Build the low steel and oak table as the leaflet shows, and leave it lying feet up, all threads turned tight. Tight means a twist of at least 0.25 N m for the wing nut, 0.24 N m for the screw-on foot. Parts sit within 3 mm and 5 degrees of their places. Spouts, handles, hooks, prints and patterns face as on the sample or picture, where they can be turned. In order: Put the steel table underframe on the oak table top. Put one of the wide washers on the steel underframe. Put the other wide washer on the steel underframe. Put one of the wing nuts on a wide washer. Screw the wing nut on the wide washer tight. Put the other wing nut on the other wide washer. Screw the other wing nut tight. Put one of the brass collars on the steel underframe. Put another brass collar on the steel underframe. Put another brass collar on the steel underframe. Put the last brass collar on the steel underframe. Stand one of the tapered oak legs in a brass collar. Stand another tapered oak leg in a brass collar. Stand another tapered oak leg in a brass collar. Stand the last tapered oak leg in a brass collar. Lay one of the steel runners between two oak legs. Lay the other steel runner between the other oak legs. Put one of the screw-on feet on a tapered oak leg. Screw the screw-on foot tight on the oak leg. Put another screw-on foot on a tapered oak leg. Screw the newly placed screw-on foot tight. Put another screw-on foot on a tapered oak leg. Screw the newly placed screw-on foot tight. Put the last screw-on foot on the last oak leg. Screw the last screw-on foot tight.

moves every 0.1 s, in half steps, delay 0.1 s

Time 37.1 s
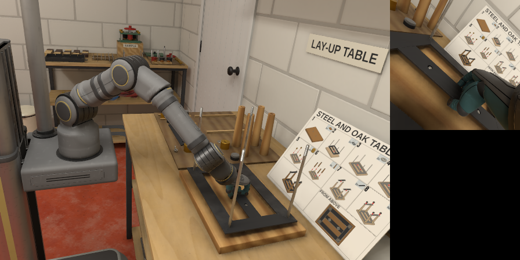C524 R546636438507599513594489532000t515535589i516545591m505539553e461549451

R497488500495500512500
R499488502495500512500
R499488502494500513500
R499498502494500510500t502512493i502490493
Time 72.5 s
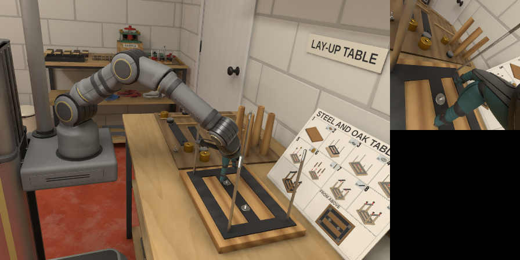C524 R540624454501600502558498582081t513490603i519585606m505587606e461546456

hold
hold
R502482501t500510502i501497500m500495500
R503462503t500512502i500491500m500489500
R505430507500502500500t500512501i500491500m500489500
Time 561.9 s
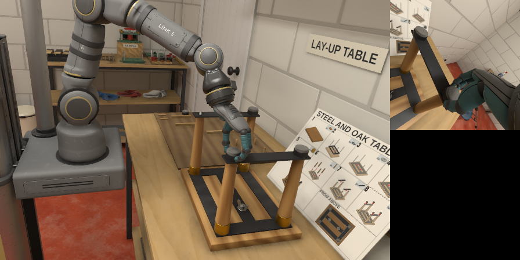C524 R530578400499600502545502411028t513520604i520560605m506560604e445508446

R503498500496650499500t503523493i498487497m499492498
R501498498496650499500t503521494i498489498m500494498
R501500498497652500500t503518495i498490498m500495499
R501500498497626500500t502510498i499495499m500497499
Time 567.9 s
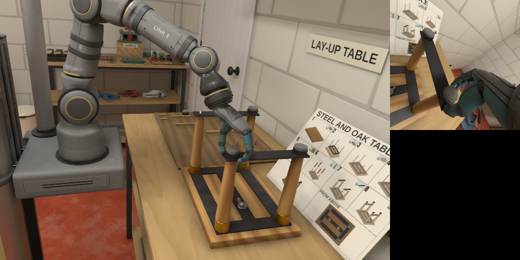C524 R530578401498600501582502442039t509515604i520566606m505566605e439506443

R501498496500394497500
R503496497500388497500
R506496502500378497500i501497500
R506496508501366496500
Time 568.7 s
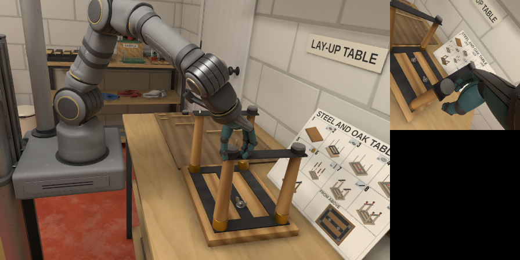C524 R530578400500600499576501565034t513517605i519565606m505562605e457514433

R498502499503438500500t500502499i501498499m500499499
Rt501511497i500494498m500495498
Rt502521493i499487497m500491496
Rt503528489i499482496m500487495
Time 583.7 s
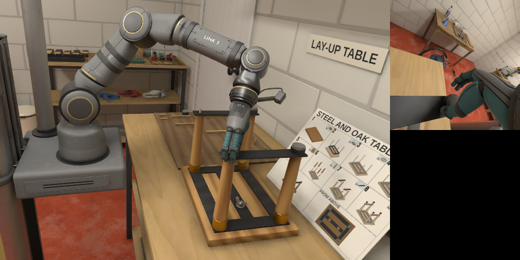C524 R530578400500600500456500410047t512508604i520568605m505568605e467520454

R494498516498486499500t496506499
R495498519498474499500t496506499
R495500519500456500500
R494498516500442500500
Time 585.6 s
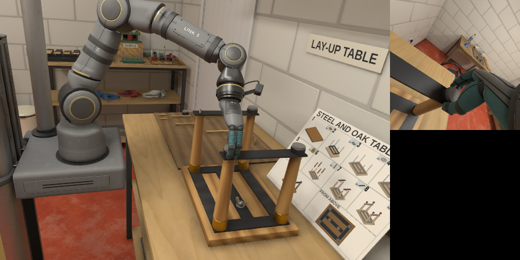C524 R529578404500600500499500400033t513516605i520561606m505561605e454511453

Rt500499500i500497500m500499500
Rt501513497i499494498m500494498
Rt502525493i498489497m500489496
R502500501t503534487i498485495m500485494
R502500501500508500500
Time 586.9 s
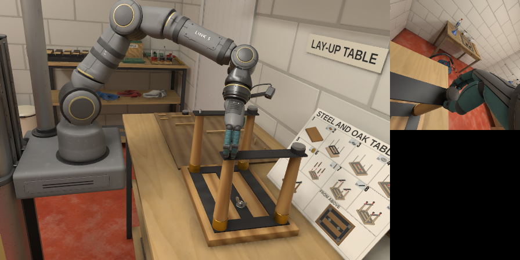C524 R529578404500600499471499404027t512519604i520558605m505559605e461516455

hold
hold
R500500500500518500500
R500500500500536500500
R500500500500552500500
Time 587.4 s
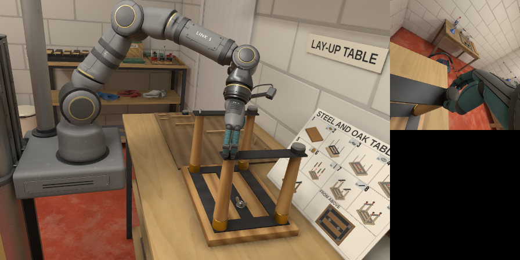C524 R529578404500600499466499406027t512519604i520558605m505560605e463517455

R500500500500558500500
R500500500500560500500
R500500500500556500500
R500500500500542500500
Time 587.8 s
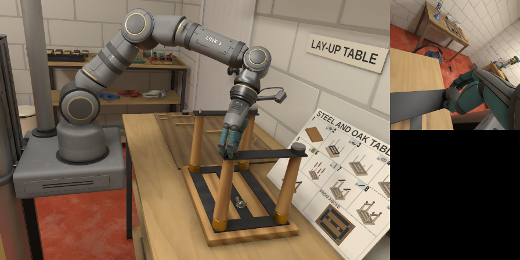C524 R529578404500600499439499420027t512519604i520558605m505560605e471523454

hold
hold
hold
hold
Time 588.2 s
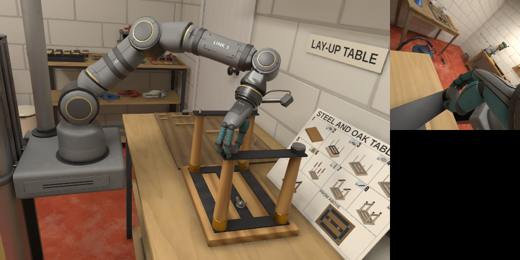C524 R529578404500600499429499430027t512519604i520558605m505560605e473525454

hold
R500500500500498500500t502517496i499491498m500491497
R500500500500494500500t500501500i500499500m500499500
R500500500500486500500t500499500i500501500m500501500
R500500500500474500500t500499500i500502500m500502500
R500500500500444500500t500499500i500502500m500502500
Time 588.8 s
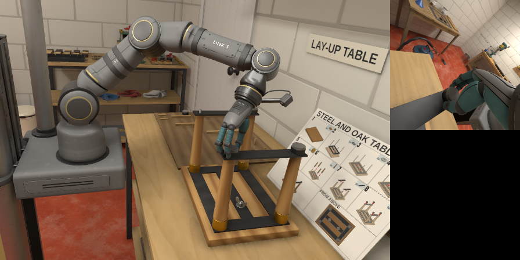C524 R529578404500600499432499427031t513517605i521560605m505561606e472524454

R500500500500414500500t500498500i500503500m500503500
R500498500500390500500t500492500i500507500m500507500
R500498500500378500500t499501500i499496500m500496500
R500500500500374500500t500506499i499496499m500496499
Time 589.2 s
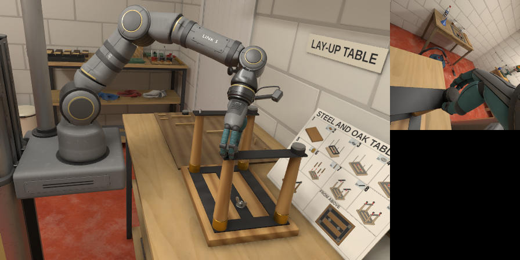C524 R529578404500600499470499405039t513513605i521565606m505565606e459515455

R502500501500380500500t501517497i499491499m500491498
R500500503500412500500t500501500i500497500m500497500
R500500500500448500500t499501500i500500501m501500500
Rt499513497i499494498m500494498
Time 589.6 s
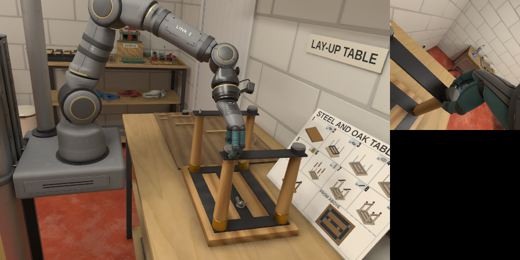C524 R529578404501600500528499404031t514517604i520560605m505560605e446508449

Rt501526492i499488496m500488495
Rm499489496
R501498498500504500500t501523494
R501498498500526500500
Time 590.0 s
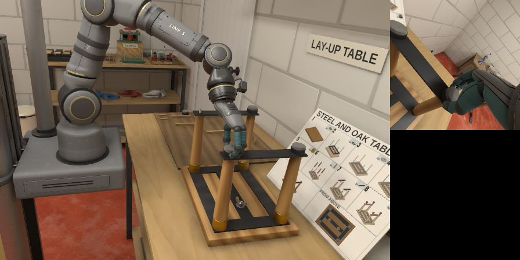C524 R529578404500600500534499406028t513518604i520559605m505559604e445508448

R501498498500550500500m500490497
R501498498500568500500
R501498498500578500500
R501500498500580500500t503522494
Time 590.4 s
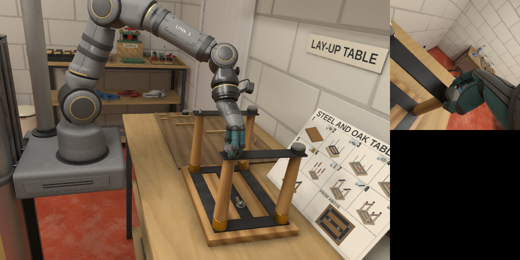C524 R529578404500600500509500400028t512518604i520559605m505559605e453511452

R500500500500578500500t504526492i498488497m500489496
R500500500500556500500t505529490i498486496m500487495
Rt505531488i498484496m500486495
Rt505528490i498486496m499487495
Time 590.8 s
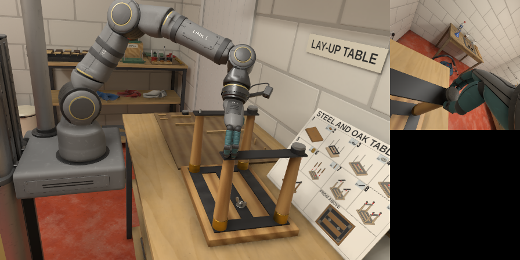C524 R529578404500600500472500404028t512518604i520559605m505559605e461516455

R501498498500504500500t504525492i498487497m499489496
Rt504522494i498489497m499490497
hold
R501500498500504500500t504522493
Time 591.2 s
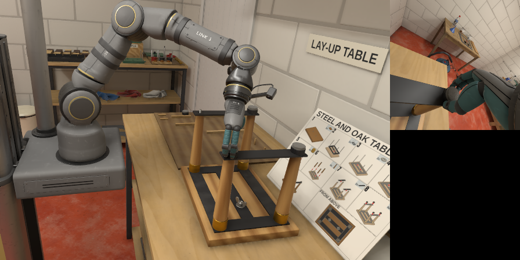C524 R529578404500600500469500405028t513519604i520559605m505559605e462516455

R501500498500518500500
R501500498500534500500
R501500498500548500500t504525492i498487496m500489496
R501500498500554500500t504528490i498485496m500487495
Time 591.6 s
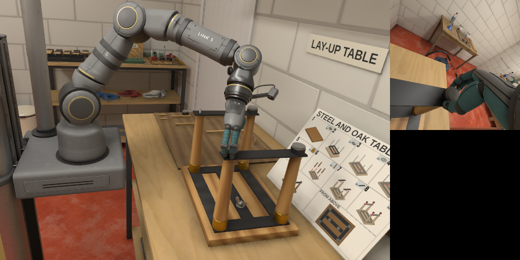C524 R529578404500600500459500409028t513518604i520559605m505559605e465519455

R503500500500558500500t504531488i498484495m500486495
R503500500500556500500
R503500500500542500500
hold
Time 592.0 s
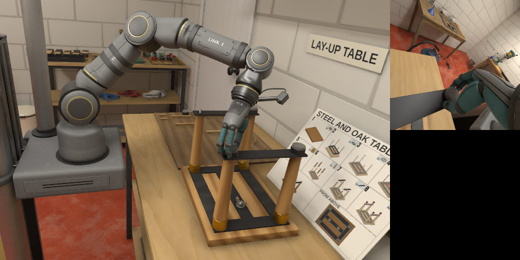C524 R529578404500600499434500425027t513519604i520559605m505559605e472524454

hold
hold
hold
R501500498500498500500t504524493i498487497m500489496
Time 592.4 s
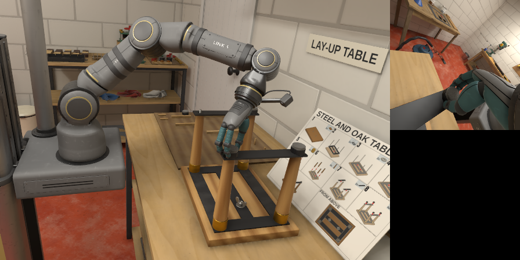C524 R529578404500600499429500430027t513519604i520559605m505559605e473525454

R501498498500494500500t501508498i499496499m500496499
R501498498500486500500t500499500i500501500m500501500
R501500498500474500500t500499500i500501500m500501500
R501500498500444500500t500499500i500502500m500502500
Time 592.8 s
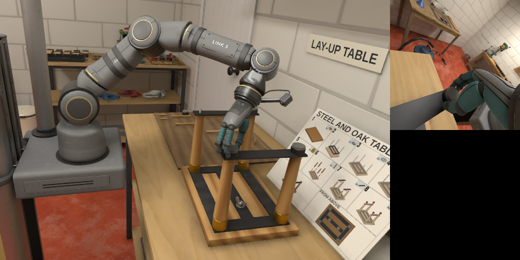C524 R529578404500600499433500426031t513517604i520561605m505560605e472524454

R500500500500414500500t500499500i500502500m500502500
R500498500500390500500t500494500i500506500m500506500
R499500502500378500500t500501500i500497500m501500500
R500500503500374500500t500508499m501496499
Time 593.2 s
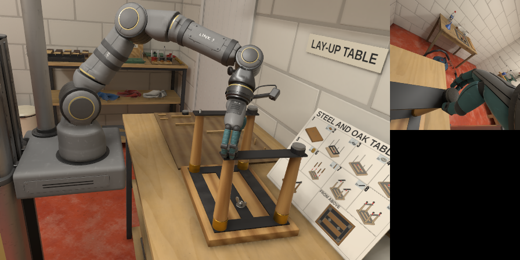C524 R529578403501600500478500403038t513513605i520564605m505564605e459515455

R500502503500378500500t501520496i499490498m500490497
R500500503500410500500t502527492i499488497m499487496
R500500500500452500500t502532488i498485495m499486495
R501500498500504500500t502530489
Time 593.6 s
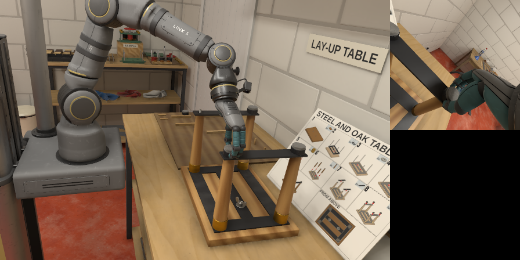C524 R529578404501600500531500405028t514520604i520560605m504560604e446508449

R501498498500542500500t501530489i498484495m500486495
R501498498500566500500
R501500498500578500500
R501500498500582500500
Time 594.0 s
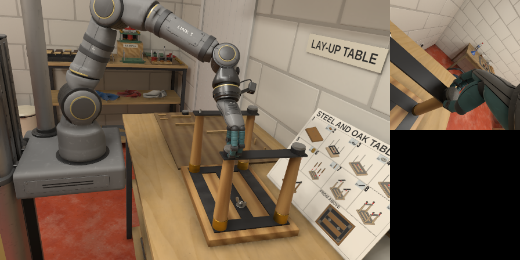C524 R529578404500600500505500400027t513519604i520559605m504560604e452511452

R500500500500578500500
R500500500499558502500
hold
hold
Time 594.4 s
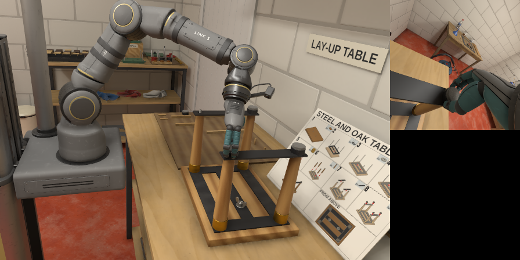C524 R529578404500600500470500405027t512519604i520559605m504560604e462516455

hold
hold
hold
R498498499500518500500
R498498499500536500500
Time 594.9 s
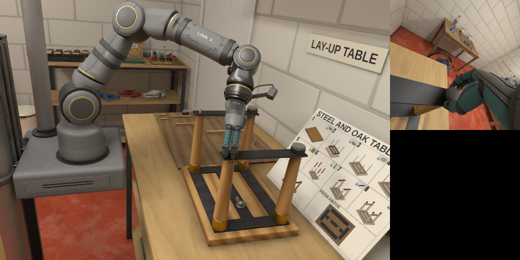C524 R529578404500600500467500406027t512519604i520559605m504560604e463517455

R498498499500550500500
R498500499498556499500
R500500500498556499500
R500500500500554500500
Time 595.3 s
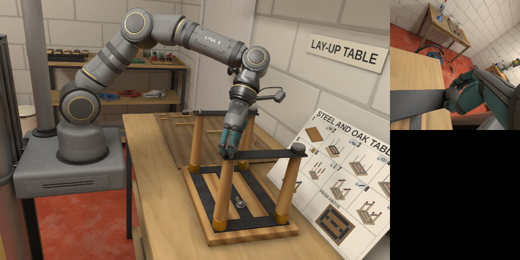C524 R529578404500600499442500418027t512519604i521559605m504560604e469522455

R500498500500540500500t505530488
hold
hold
hold
